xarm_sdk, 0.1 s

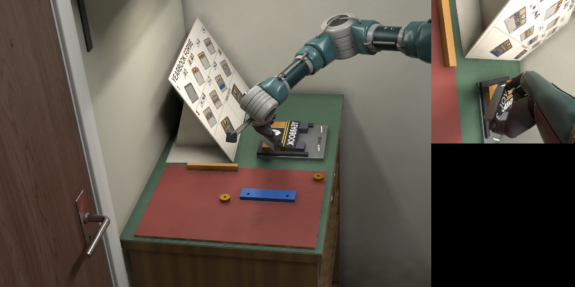R 509 -305 81, -44 -26 -86, 51 -86 -1, 43, tips 16 10 125, 16 90 128, 6 45 62, -10 43 56, -22 42 51. Base. Camera 476 1349 1096, 9 -85 -52, -99 -6 -9
arm.set_servo_cartesian([509.1, -304.6, 81.0, -179.7, 31.0, 31.1])
arm.set_gripper_position(381)
arm.move_thumb(15.7, 9.7, 124.6)
arm.move_index(15.7, 90.1, 127.5)
arm.move_middle(6.1, 45.2, 62.4)
arm.move_ring(-10.4, 42.7, 55.6)
arm.move_little(-22.2, 42.1, 50.8)
base.move(0.0, 0.0, 0.0)

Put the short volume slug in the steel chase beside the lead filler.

arm.set_servo_cartesian([464.3, -340.8, 81.9, -179.2, 31.6, 11.8])
arm.set_gripper_position(247)
arm.move_thumb(18.7, 51.9, 114.5)
arm.move_index(17.9, 50.8, 123.5)
arm.move_middle(6.1, 44.4, 63.0)
arm.move_ring(-10.6, 42.8, 55.2)
arm.move_little(-21.9, 42.1, 50.9)
base.move(-0.1, 0.0, 0.0)
